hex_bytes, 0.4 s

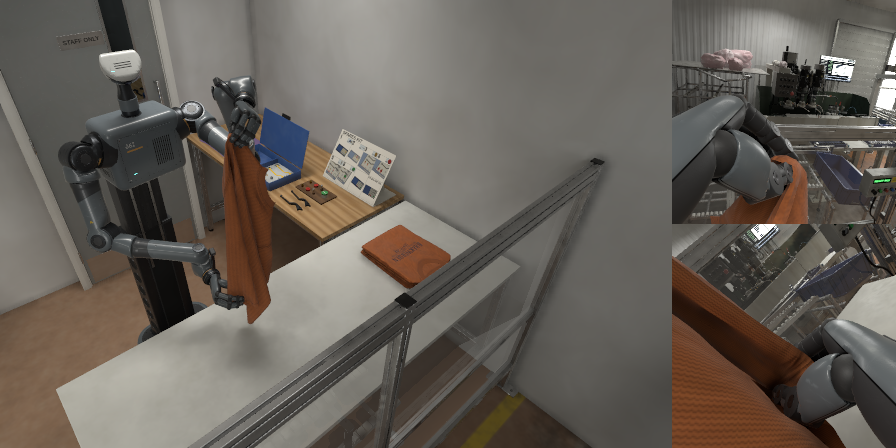R -304 1148 1086, 97 17 -19, -20 1 -98, 0, tips 18 46 120, 25 58 125, 6 56 123, -13 53 121. L -278 574 1151, -34 61 -72, -71 33 62, 0, tips 16 -44 121, 24 -56 126, 6 -53 125, -13 -48 121. Base. Camera 2195, 1 60 80, 100 -2 0

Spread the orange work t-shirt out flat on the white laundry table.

88D97967E8DD7897C1FFF7FF80C7FA8007F17F88007F17F78008008007DE7FA7DE800800800FFF800800800800800800800800800800800800800800800
